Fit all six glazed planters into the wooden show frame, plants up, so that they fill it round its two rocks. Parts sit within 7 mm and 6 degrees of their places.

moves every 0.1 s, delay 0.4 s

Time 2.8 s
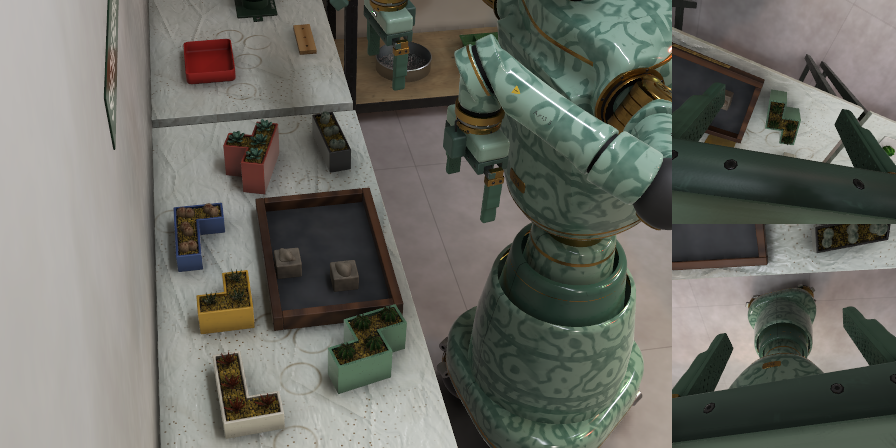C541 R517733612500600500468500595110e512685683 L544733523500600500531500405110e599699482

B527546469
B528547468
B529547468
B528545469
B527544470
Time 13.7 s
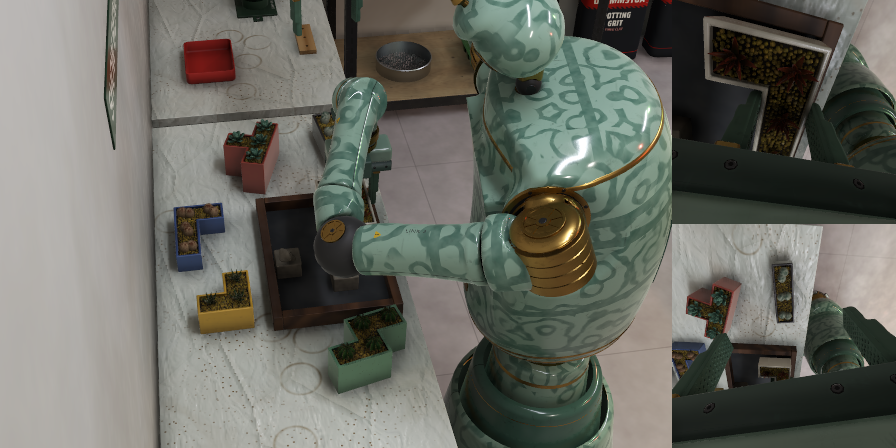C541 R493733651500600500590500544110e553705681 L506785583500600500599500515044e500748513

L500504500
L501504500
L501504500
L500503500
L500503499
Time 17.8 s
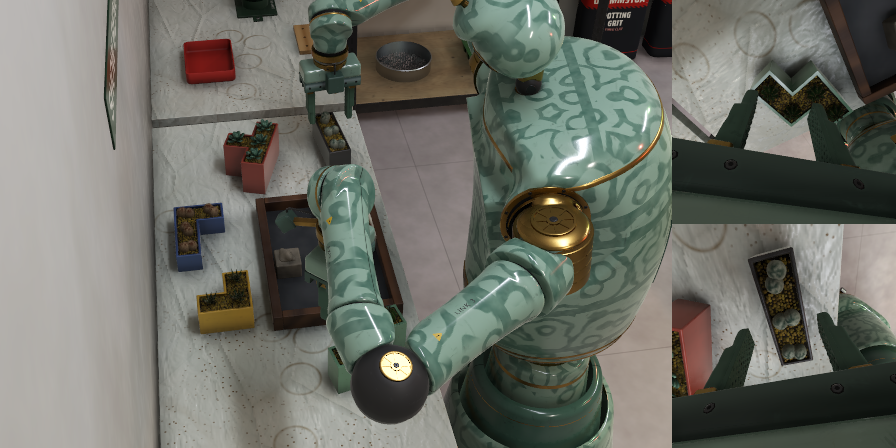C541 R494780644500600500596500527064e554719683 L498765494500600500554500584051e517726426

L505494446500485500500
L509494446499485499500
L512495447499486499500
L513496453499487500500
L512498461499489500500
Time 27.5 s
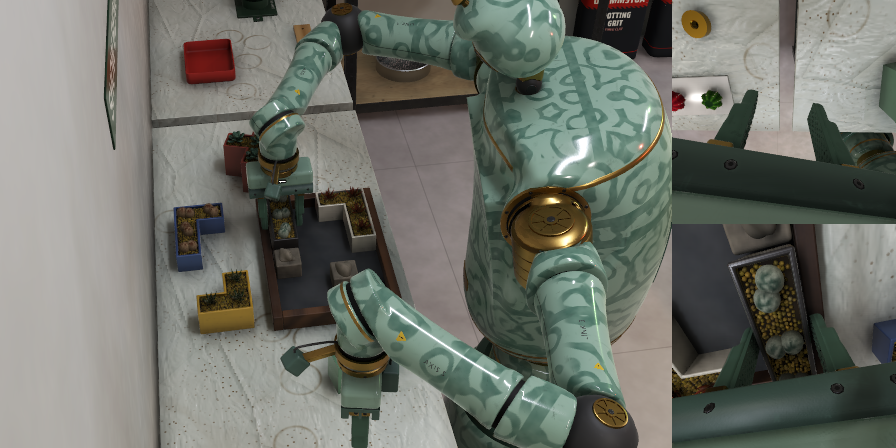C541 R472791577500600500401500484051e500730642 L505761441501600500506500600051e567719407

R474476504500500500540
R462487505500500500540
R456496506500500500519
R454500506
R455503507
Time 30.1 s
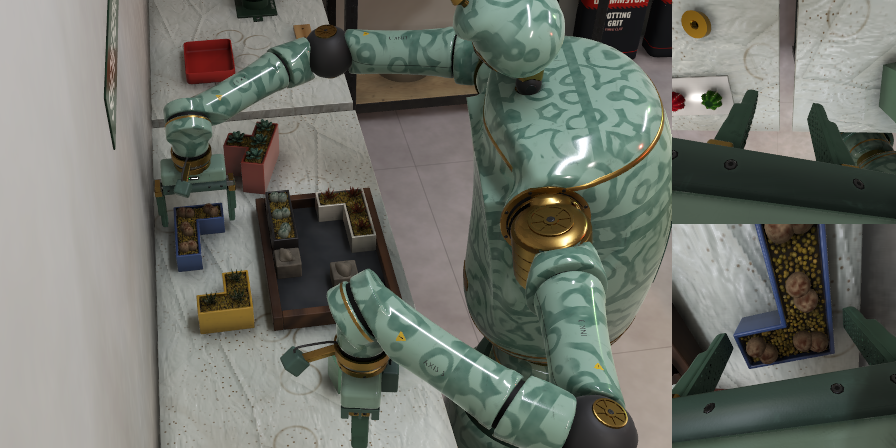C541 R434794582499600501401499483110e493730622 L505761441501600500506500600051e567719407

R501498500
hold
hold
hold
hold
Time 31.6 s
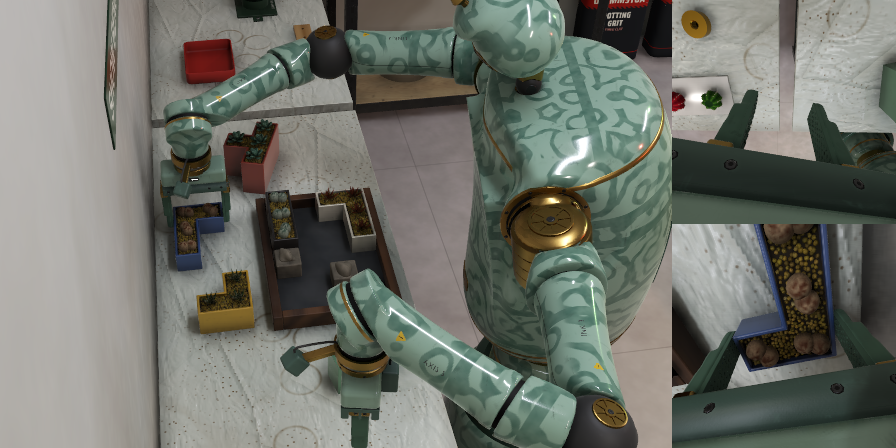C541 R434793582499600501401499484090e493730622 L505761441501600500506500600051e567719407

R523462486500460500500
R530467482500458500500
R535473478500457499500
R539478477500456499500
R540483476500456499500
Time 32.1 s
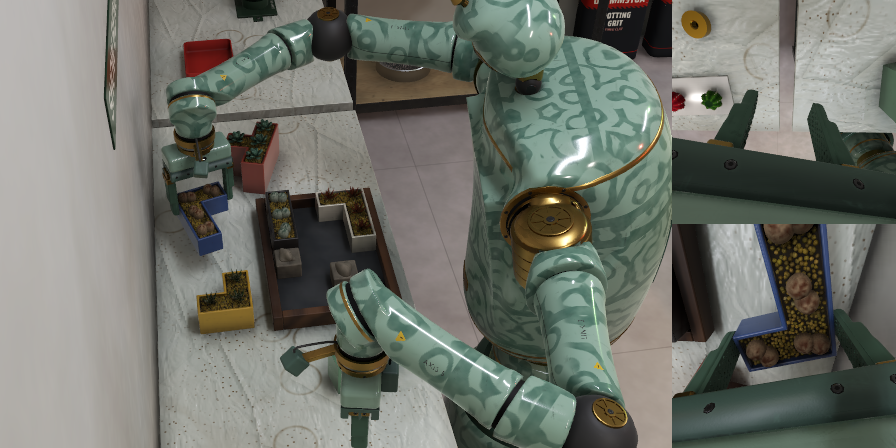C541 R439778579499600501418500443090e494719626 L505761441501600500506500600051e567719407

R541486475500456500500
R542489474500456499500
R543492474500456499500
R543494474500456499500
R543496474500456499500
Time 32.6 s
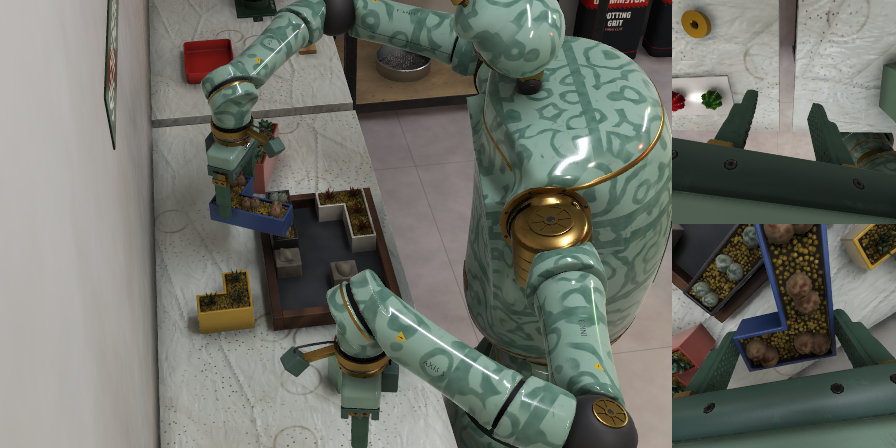C541 R458768567499600501482501402090e495710628 L505761441501600500506500600051e567719407

R543498474500456499500
R544501474500456499500
R543503474499456499500
R542505475499456499500
R542509476500456499500
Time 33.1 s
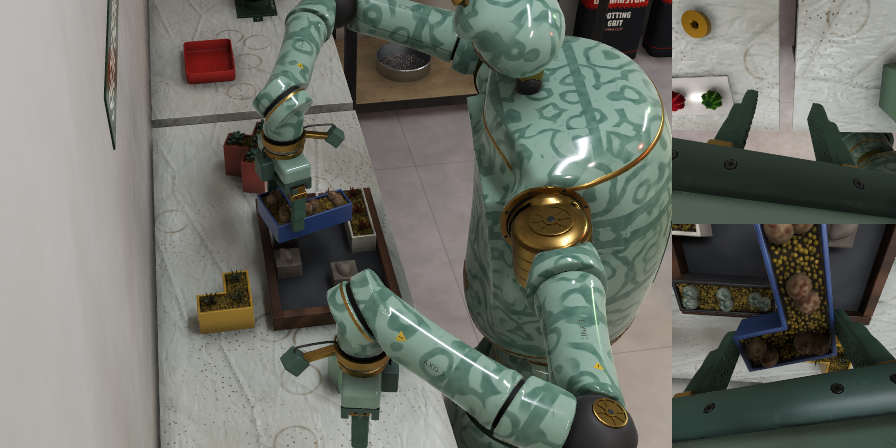C541 R480766554499600501558502418090e495706623 L505761441501600500506500600051e567719407

R539514477500458499500
R532519481500462499500
R522521487500469500500
R512520494500481500500
R505515498500492499500
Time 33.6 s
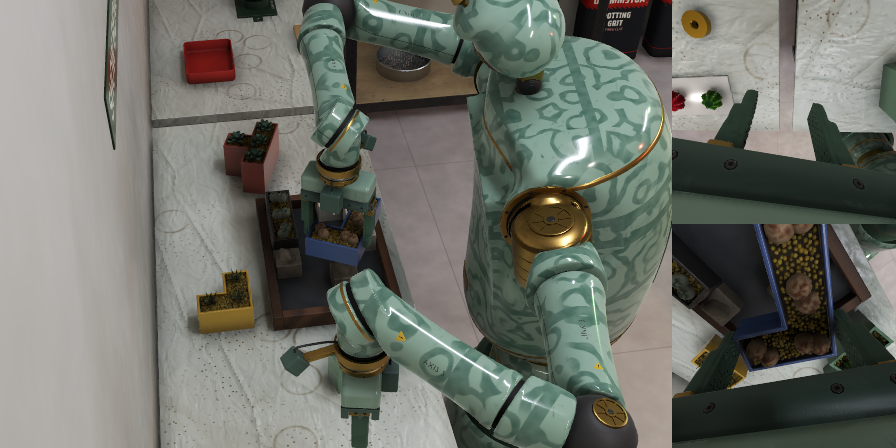C541 R501771541499600500599501485090e493705611 L505761441501600500506500600051e567719407

R501508500500498499500
hold
hold
hold
hold
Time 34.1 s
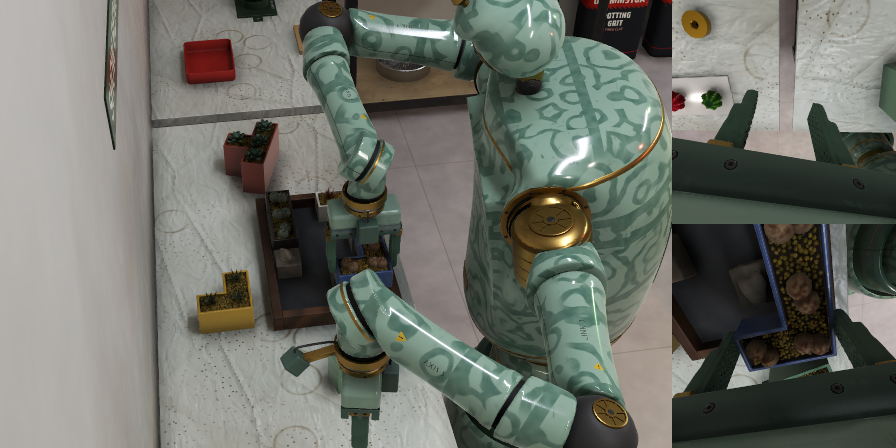C541 R507780538499600500599500516090e492709606 L505761441501600500506500600051e567719407

hold
R500499501
R500500501
hold
R501499500
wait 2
R501499501
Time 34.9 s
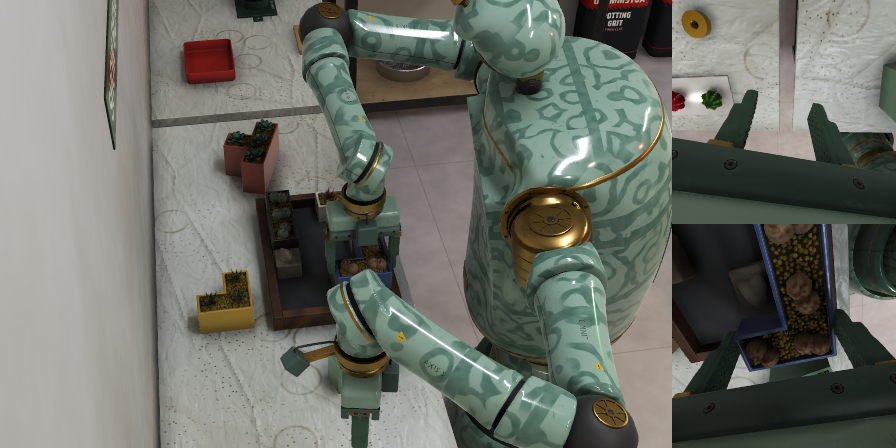C541 R507781538499600500599501516090e492709606 L505761441501600500506500600051e567719407

R501500502500499500500
R501502502
R501504501
R500505500
R500504500
R501504500
R501504501
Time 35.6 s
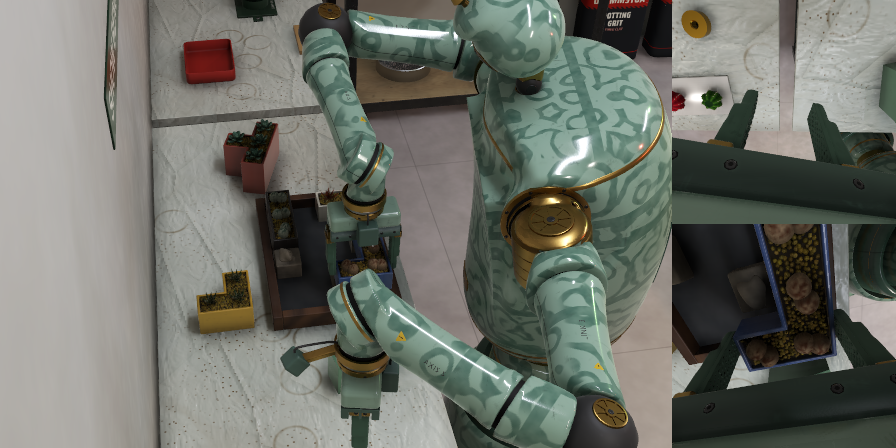C541 R507782538499600500599501516090e492710606 L505761441501600500506500600051e567719407

R501504501
R500504500
R501504500
R501504500
R500504500
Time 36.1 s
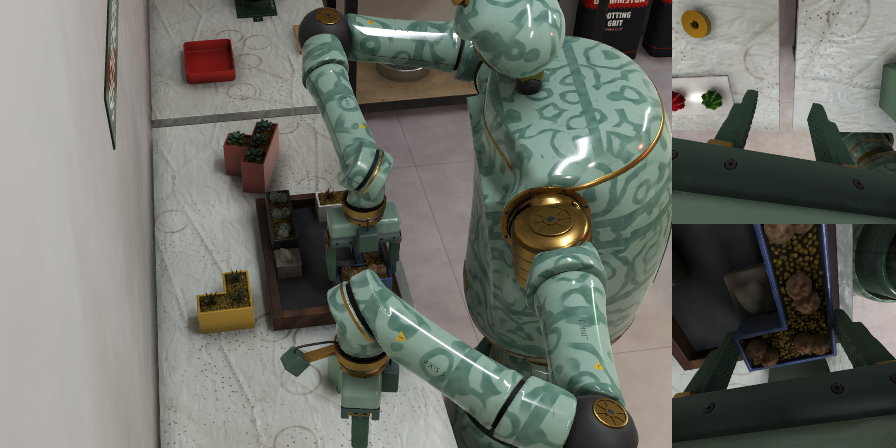C541 R507785538499600500599501516090e492712606 L505761441501600500506500600051e567719407

R500504500
R501504501
R501505501
R500505500
R500504500
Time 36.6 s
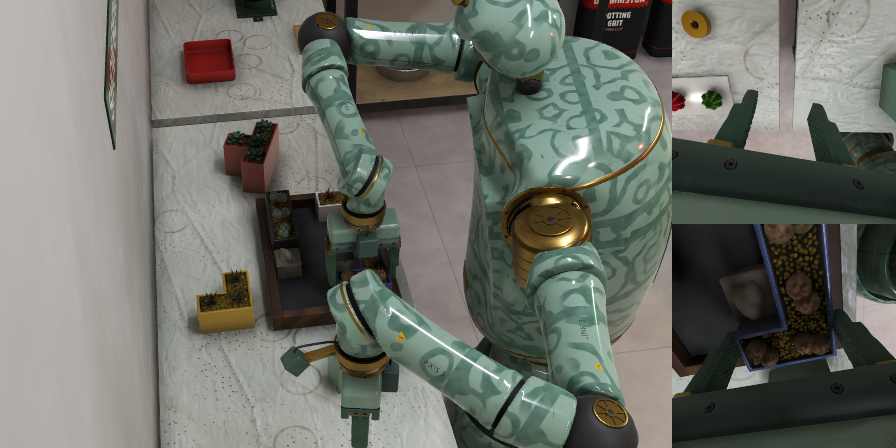C541 R507788538499600500599501516090e492714605 L505761441501600500506500600051e567719407

R501503500
R501502500
R500502500
R500502500
R500499500
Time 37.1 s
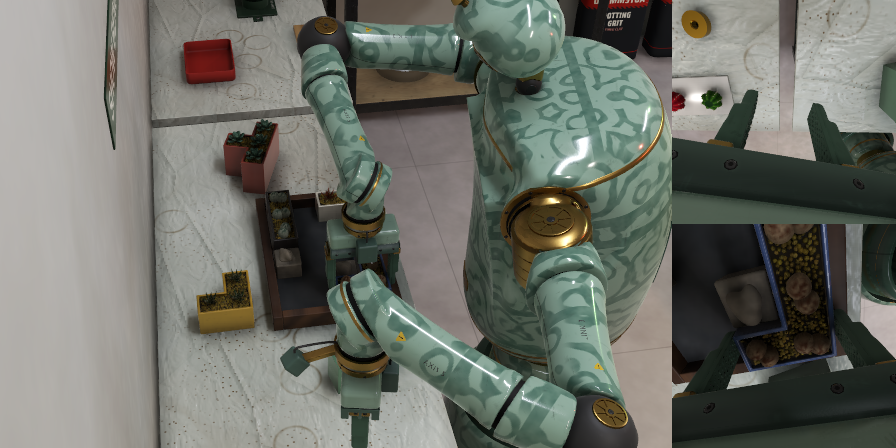C541 R507791538499600500599501516090e492716605 L505761441501600500506500600051e567719407

hold
hold
hold
hold
hold
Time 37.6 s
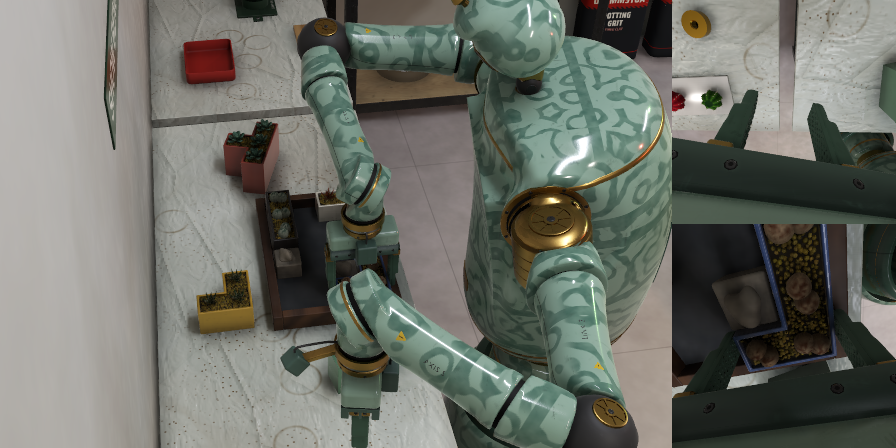C541 R507791538500600500599500516090e492716605 L505761441501600500506500600051e567719407

R501500500500500500510
R501500501500500500507
R500499501
R500493500
R500484500
R501476496500499501500
R503471490500497500513
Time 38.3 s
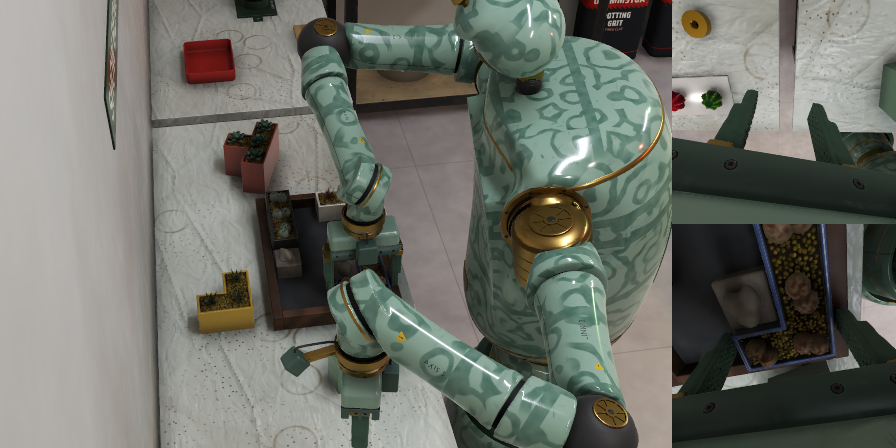C541 R507791538500600500599500517097e491716605 L505761441501600500506500600051e567719407

R505473478500494500500
R507480467500493500500
R509487460500492500500
R509490458500491500500
R508495461500492500500
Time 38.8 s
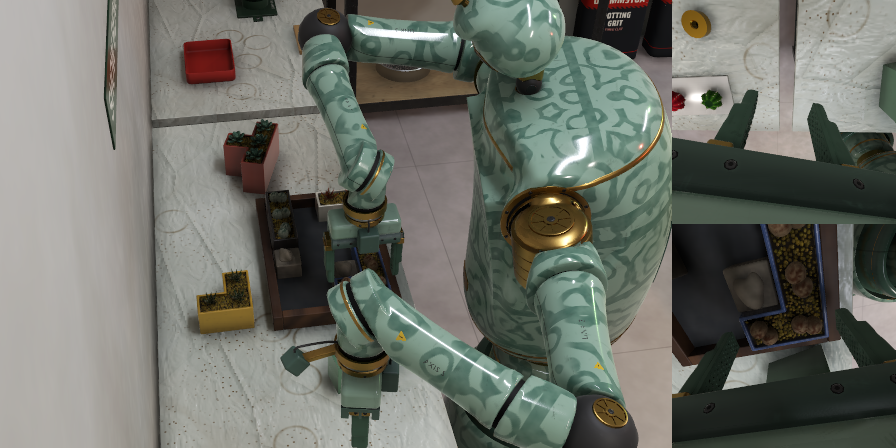C541 R507781535499600500598501519110e493709602 L505761441501600500506500600051e567719407

R507499466500493500500
R505503475499495501500
R503505485499496501500
R502505494
hold
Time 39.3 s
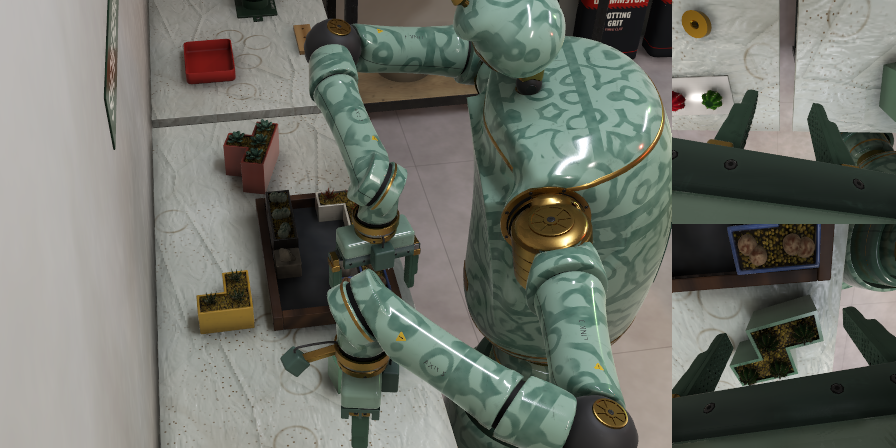C541 R511776515500600501594500533110e497707582 L505761441501600499506500600051e567719407

hold
R500500500
hold
R500503500
R500508500
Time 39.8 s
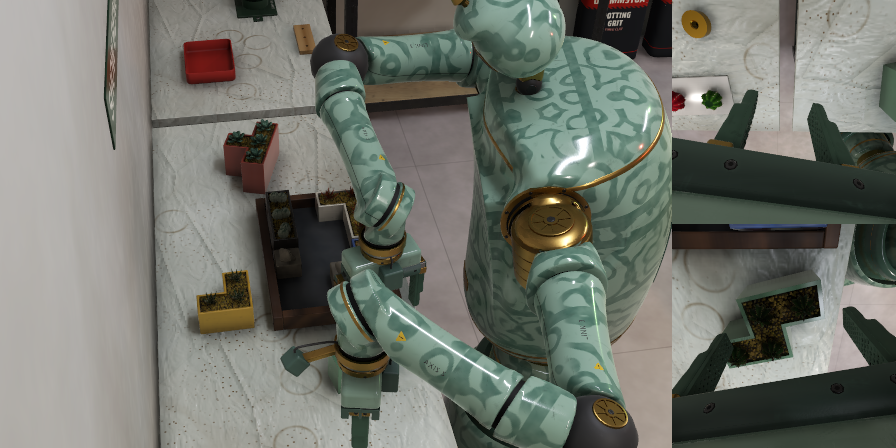C541 R512777510499600500593501538110e498708578 L505761441501600500506500600051e567719407

R500515500500500499500
R500520501
R500521501
R501520501
R501515500
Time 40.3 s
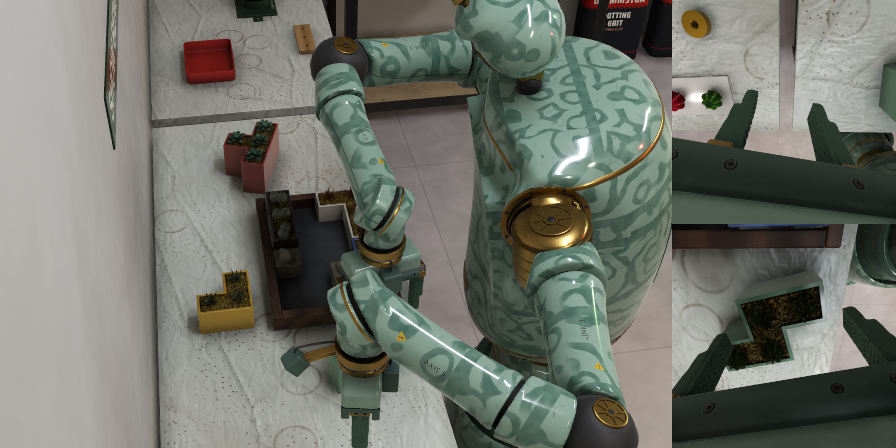C541 R512781509499600500593501538110e498710578 L505761441501600500506500600051e567719407

R500511500
R500506500
hold
hold
R501499500500500500466
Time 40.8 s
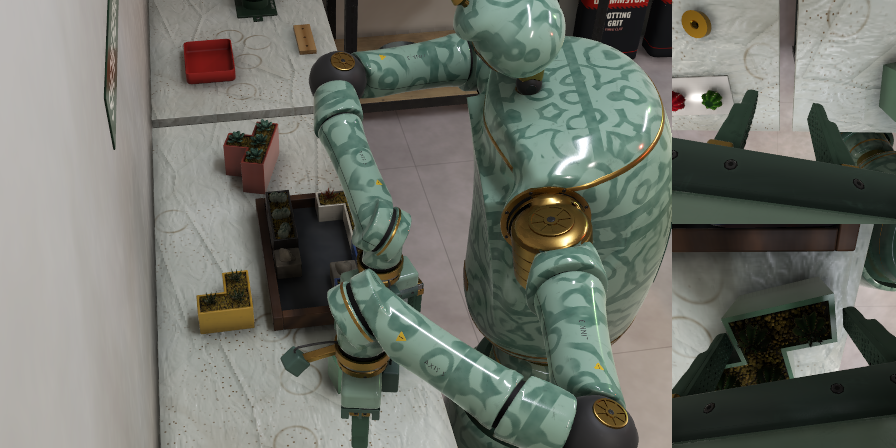C541 R512790510500600500593500538110e497716577 L505761441501600500506500600051e567719407

hold
R500499500
hold
hold
hold
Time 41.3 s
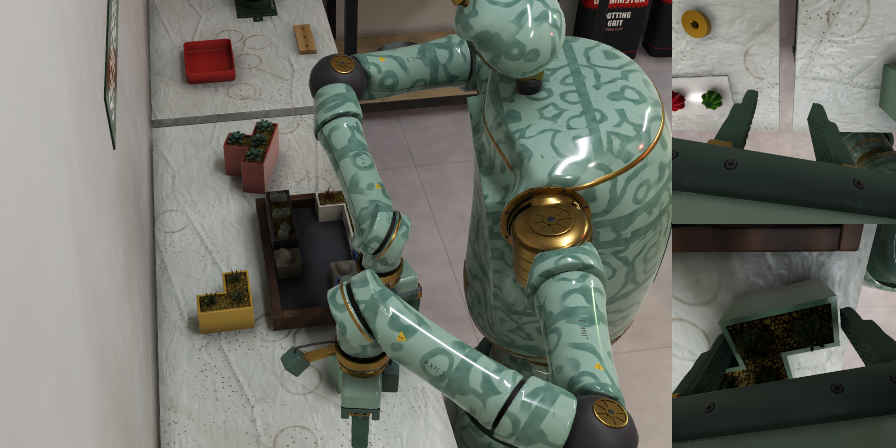C541 R512791510500600500593500538090e497716577 L505761441501600500506500600051e567719407

R500488501500498500500
R499476502500495500500
R497464508500490500500
R495457516500484501500
R491457526499481501500
R488462534499480500500
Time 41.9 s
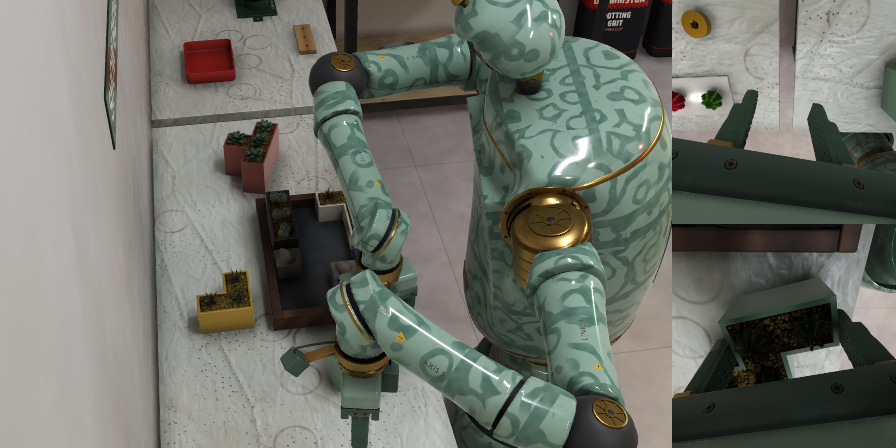C541 R512787510500600501591499541090e497713577 L505761441501600500506500600051e567719407

R485469540500480500500e496482542
R484473543500479500500e498484546
R483477546500479500500
R482481547500480500500
R481485549500479500500
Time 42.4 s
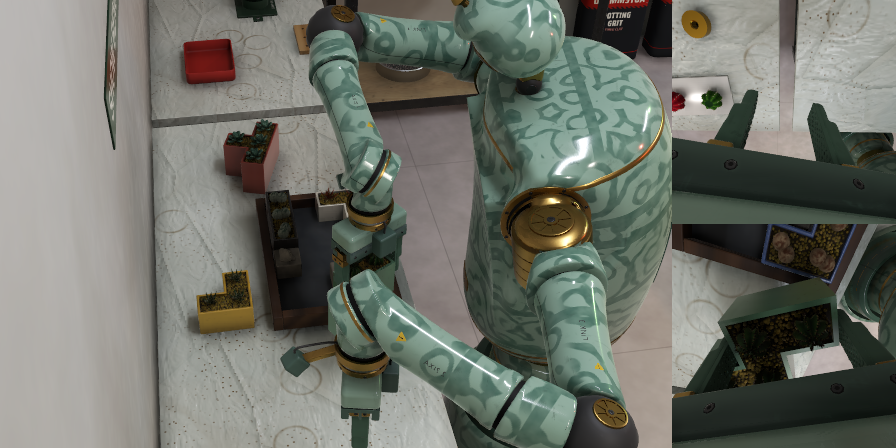C541 R507768524500600500573500568090e496700593 L505761441501600500506500600051e567719407

R482489550500479500500
R482492551500479501500
R482495550500480501500
R482499550500480500500
R482503550500480500500
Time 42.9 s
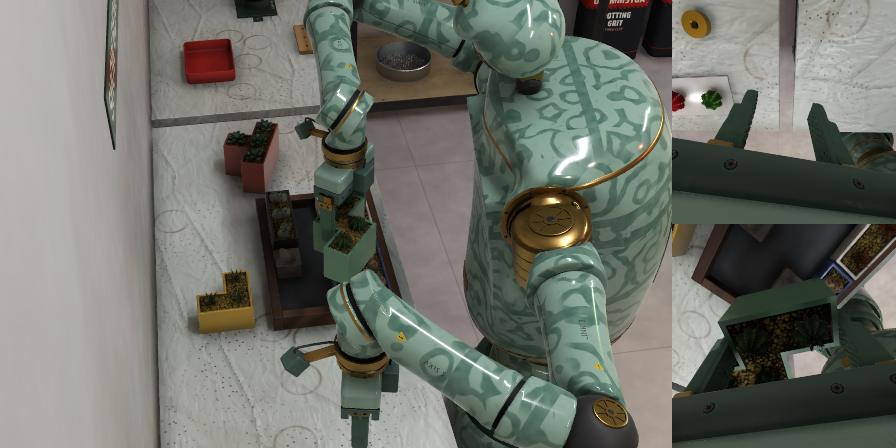C541 R498759548500600500542500591090e498694619 L505761441501600500506500600051e567719407

R482510548500479500500
R484517545500480500500
R488524534500482500500
R493527523500485500500
R497524511500490500500
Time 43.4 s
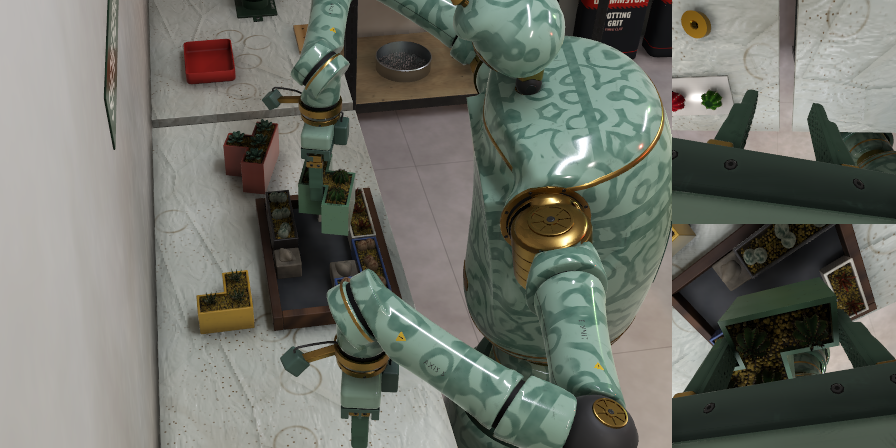C541 R488761574500600500506500600090e506694642 L505761441501600500506500600051e567719407

R499517504
R500508500500499500500
R501501500
hold
hold
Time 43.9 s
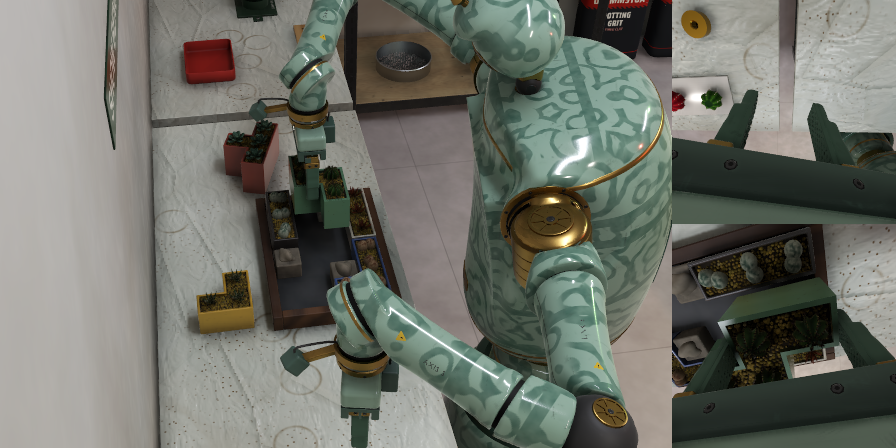C541 R484773584500600500484500599090e508701650 L505761441501600500506500600051e567719407

R501498500
R502499500
R503500500499500499500
R503502500
R501503500
R501503500
R501503499
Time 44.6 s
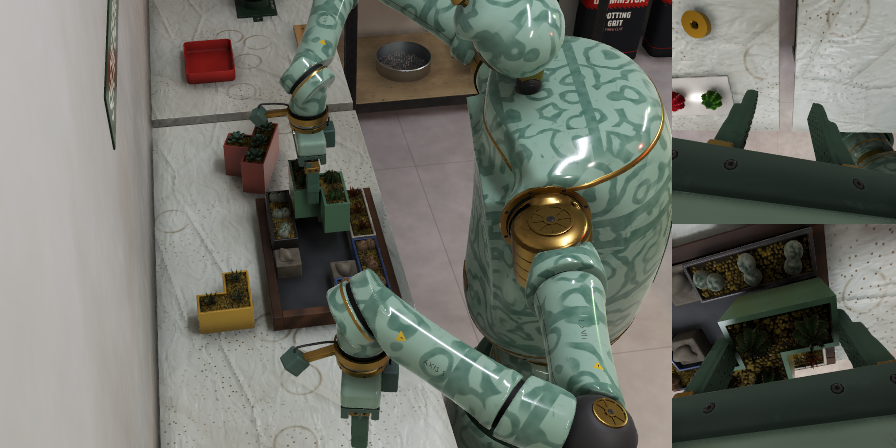C541 R485774584500600500484500599090e508702650 L505761441501600500506500600051e567719407

R501503499
R501503500
R501503500
R501503500
R501503500
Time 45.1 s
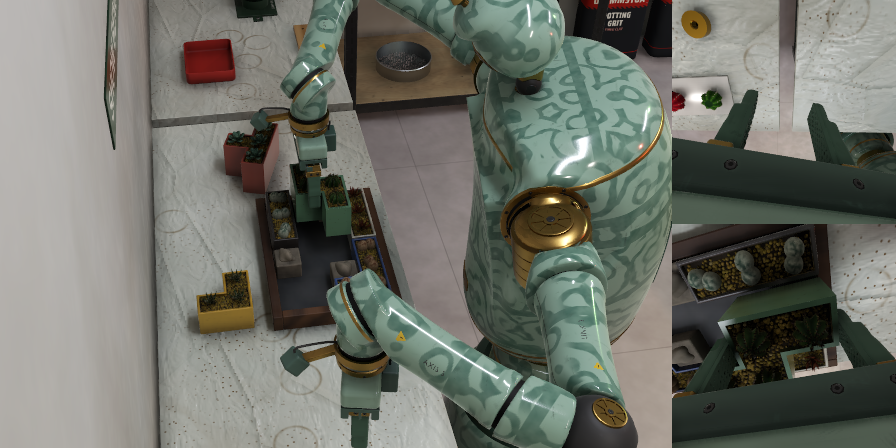C541 R485777584500600500484500599090e507703650 L505761441501600500506500600051e567719407

R501503500
R501503500
R501503500
R500504500
R500504500
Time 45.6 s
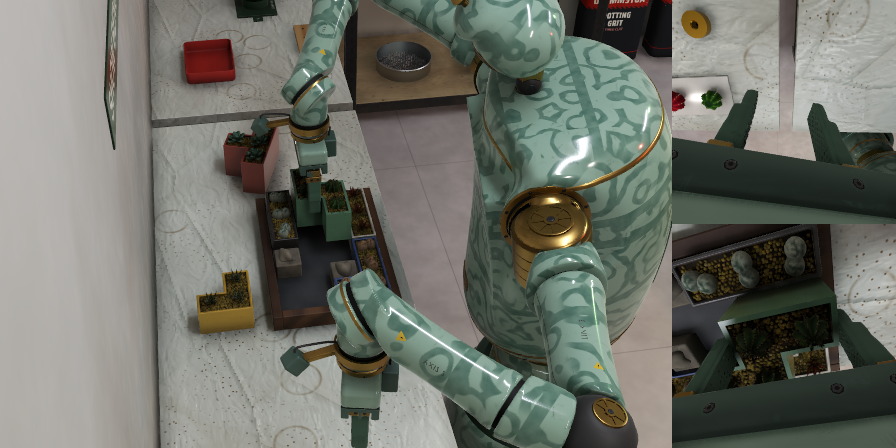C541 R485779584500600500484500599090e507705650 L505761441501600500506500600051e567719407

R501503500
R501503500
R501503500
R501503500
R501503500
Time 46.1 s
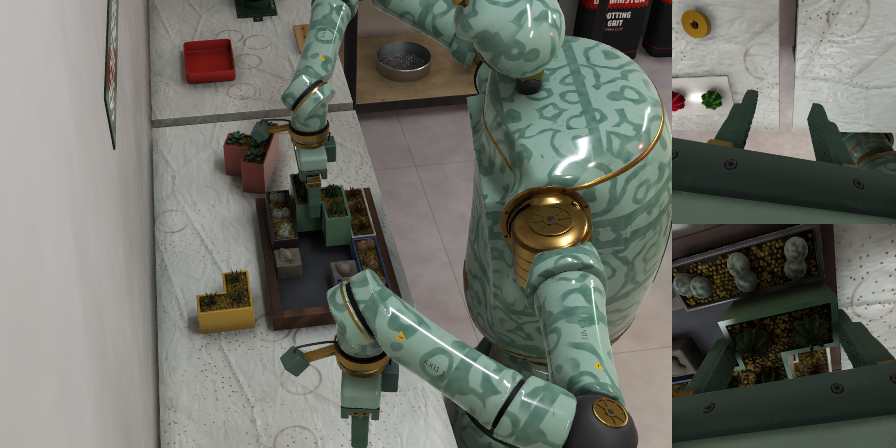C541 R485783584500600500484500599090e506706649 L505761441501600500506500600051e567719407

R501503499
R501503499
R501503500
R500502500
R500502500
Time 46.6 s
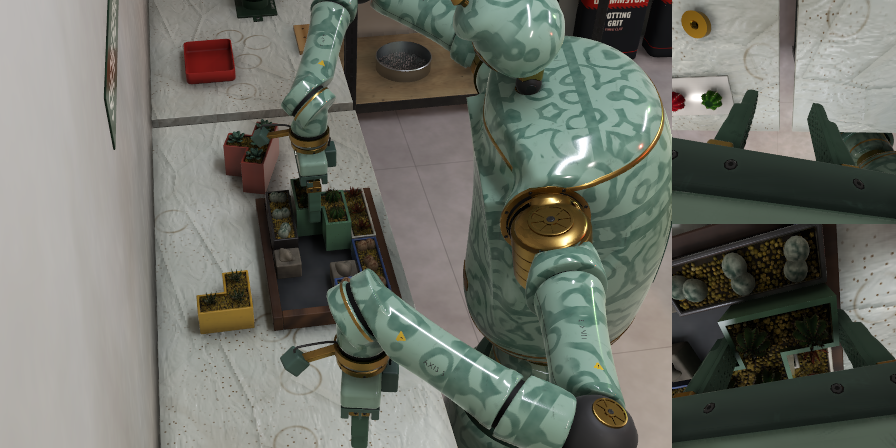C541 R485785584500600500484500599090e506708649 L505761441501600500506500600051e567719407

R501501500
R502501500
hold
R501498500
hold
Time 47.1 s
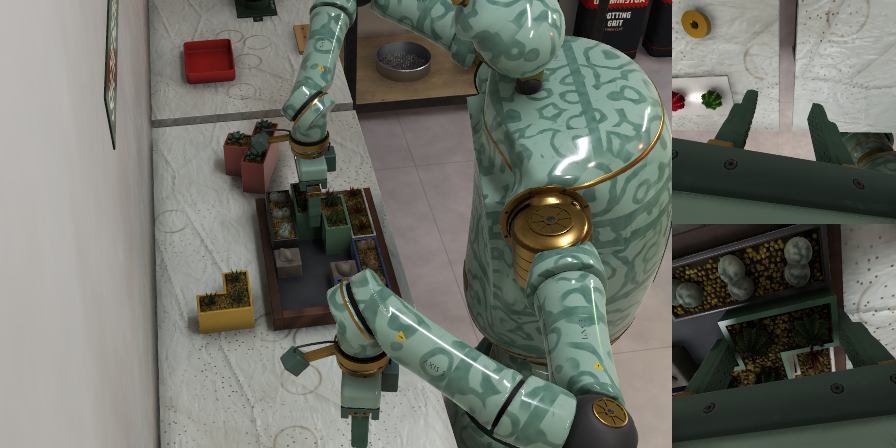C541 R485788584500600500484500599090e505709649 L505761441501600500506500600051e567719407

hold
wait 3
R501499500500500500510
R501500500500500500507
hold
hold
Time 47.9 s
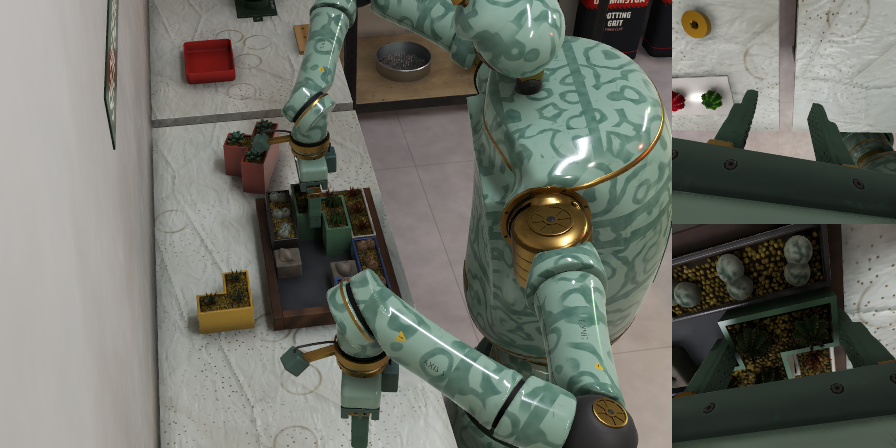C541 R485788584500600500484500599090e505709649 L505761441501600500506500600051e567719407

R500498500
R500489500
R500479499
R497470495500506500500
R493465488500514500467
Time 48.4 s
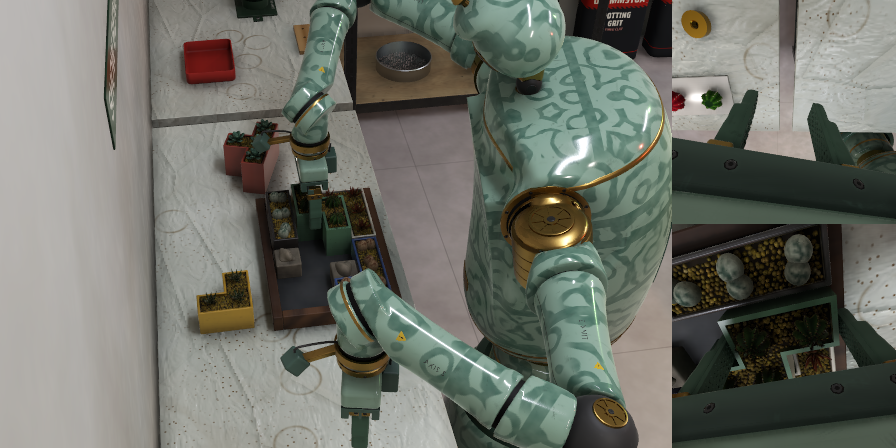C541 R485788584500600500484500599097e505709649 L505761441501600500506500600051e567719407

R485473475500525500500
R478486463500533500500
R473496456500538500500
R472500455500539500500
R472502454500540501500
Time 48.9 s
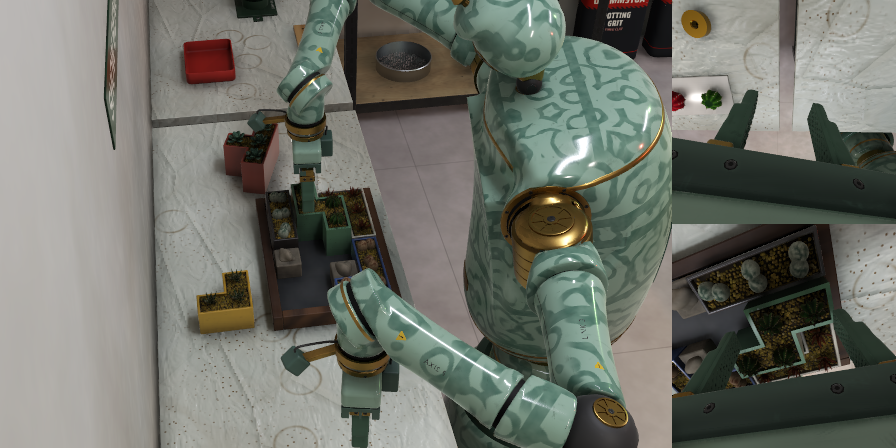C541 R482774579500600500504500600064e504702645 L505761441501600499506500600051e567719407

R473505455500539501500
R472507455499540501500
R472509456499539501500
R476510460500536501500
R480510466500531502500
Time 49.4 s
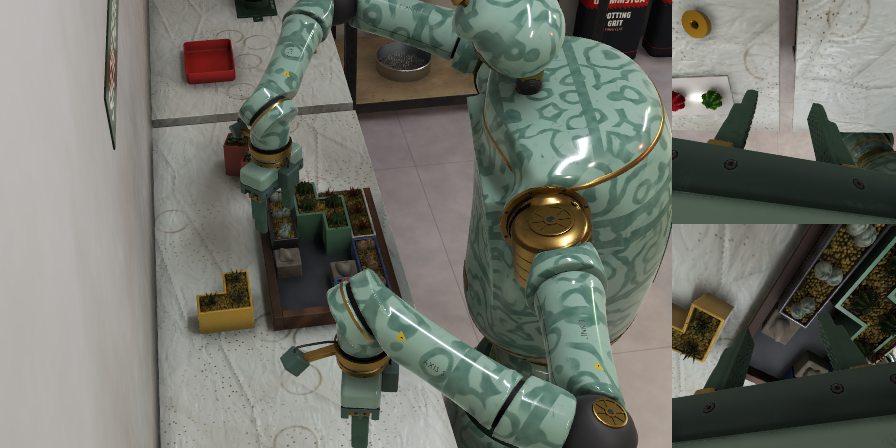C541 R468774556501600501567499574064e494706621 L505761441501600499506501600051e567719407

R485510477500522502500
R490509486499515501500
R495506494499508501500
hold
hold
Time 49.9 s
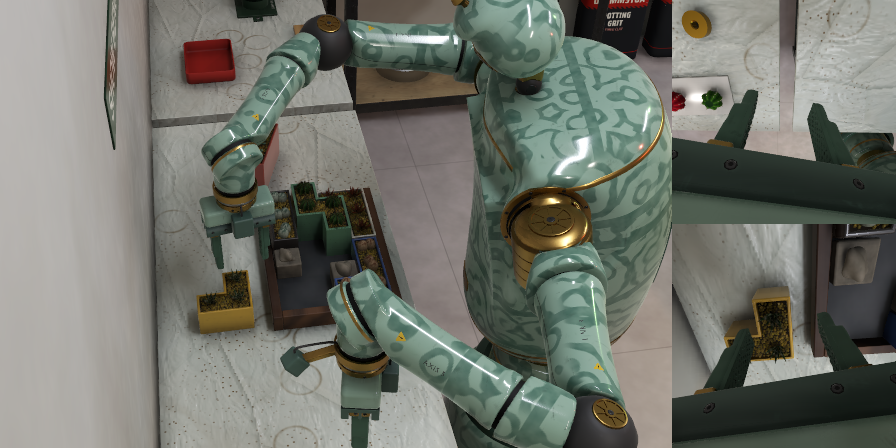C541 R456778537500600500597500524064e492713598 L505761441501600500506500600051e567719407

hold
R500505501
R500511501
R500518502501500500500
R500521502
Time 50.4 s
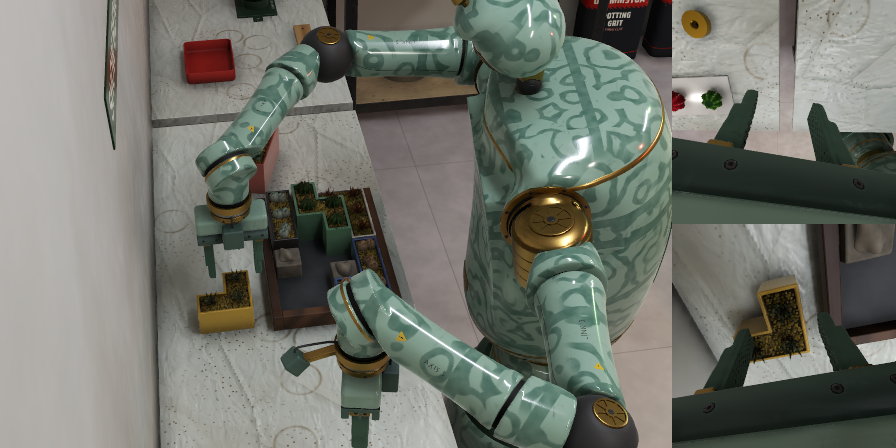C541 R455780535500600500598500517064e492715596 L505761441501600500506500600051e567719407

R500522501
R500519500
R501514500
R501509500
hold
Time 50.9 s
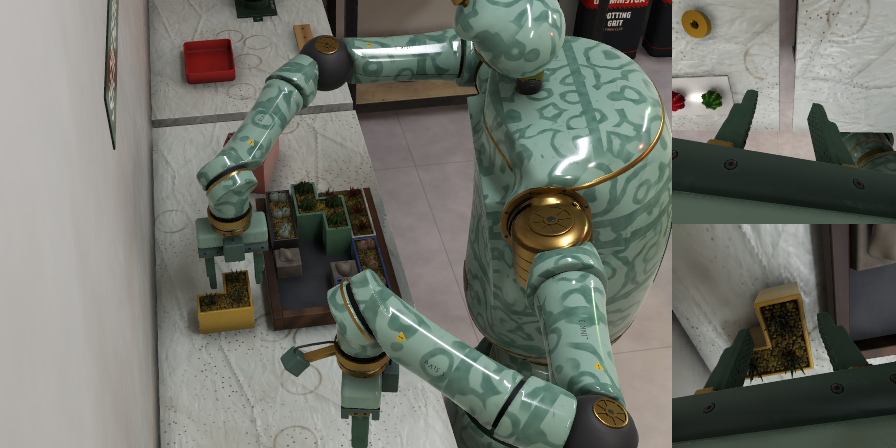C541 R454789536500600501599500517064e492720595 L505761441501600500506500600051e567719407

R500501500
hold
R500499500500500500466
hold
hold
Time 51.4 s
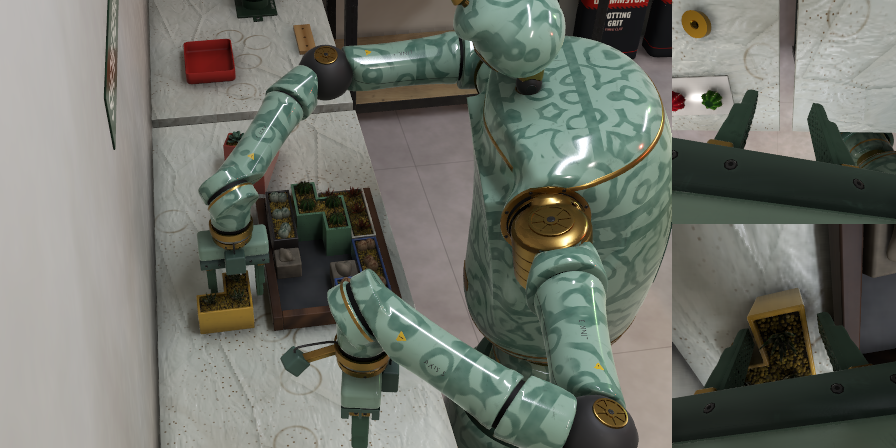C541 R454794536500600501598500517064e492723595 L505761441501600500506500600051e567719407

hold
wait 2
R501489500500504501500
R503480500500510501500
R510473499499522500500
R519471499499534500500
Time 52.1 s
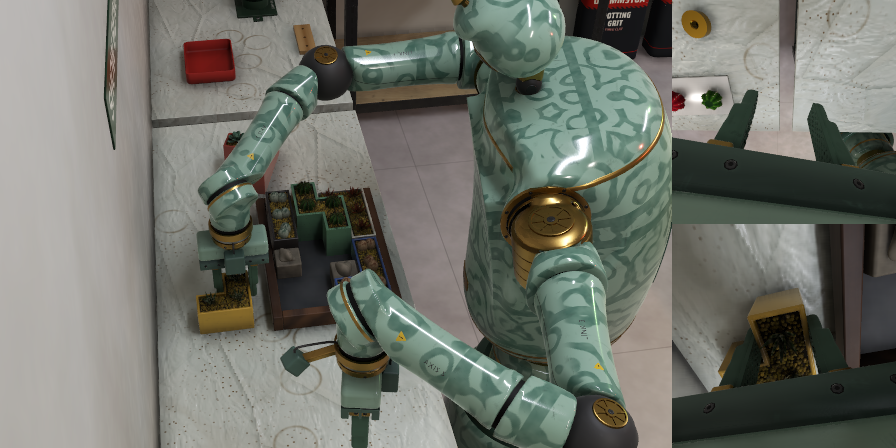C541 R454794536500600501598500517044e492723595 L505761441501600500506500600051e567719407

R527473498500541500500
R533477497500544500500
R537483496499545500500
R537486496499544500500e499502510
R539489496499544499500e499505508
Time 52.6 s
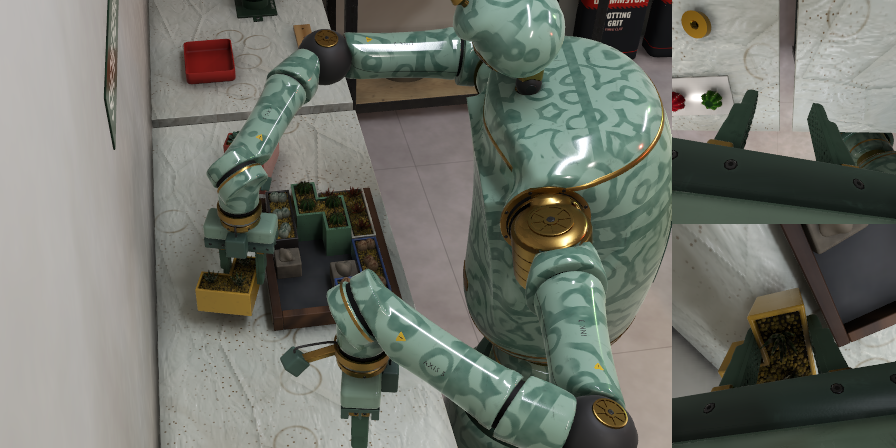C541 R461782535499600501596501473044e492716599 L505761441501600500506500600051e567719407

R539492496499544499500
R534497497500539500500
R528503498500533500500
R517509498500521500500
R507511499500509500500
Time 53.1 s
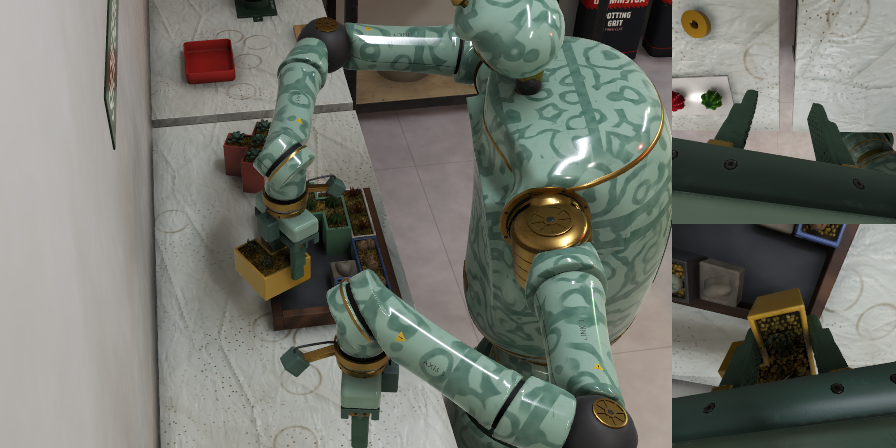C541 R480776533499600500547501412044e492715604 L505761441501600500506500600051e567720407

R502508500500502500500
hold
hold
hold
R501499500
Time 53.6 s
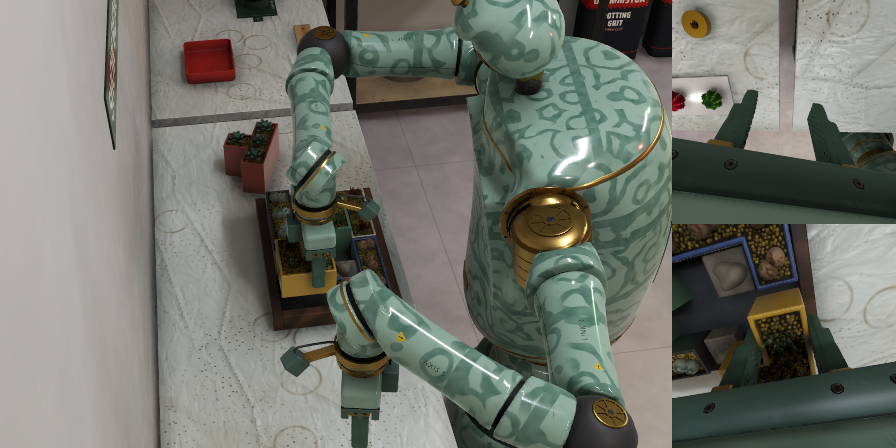C541 R488780533499600501516501401044e491720604 L505761441501600500506500600051e567720407

R501500500500500500500
R501502500
R501503501
R501503501500500500500
R500503500
R500504500
R500504500
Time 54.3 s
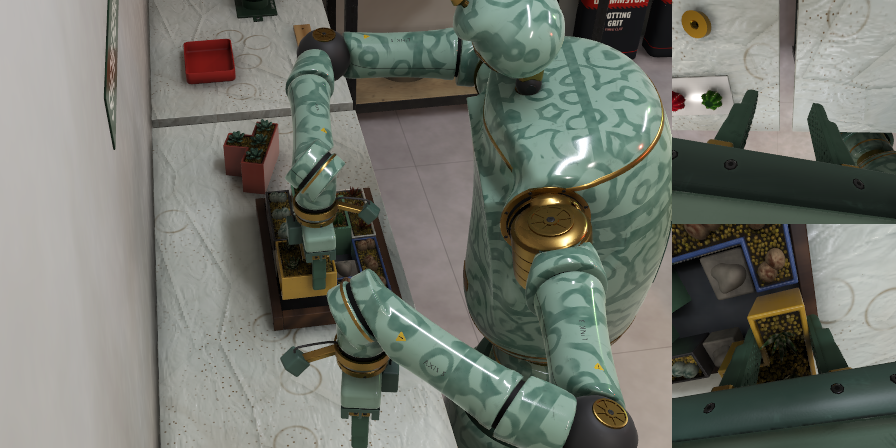C541 R488781533500600500516501401044e491721604 L505761441501600500506500600051e567720407

R501504500
R501504500
R501504500
R500503500
R500503501
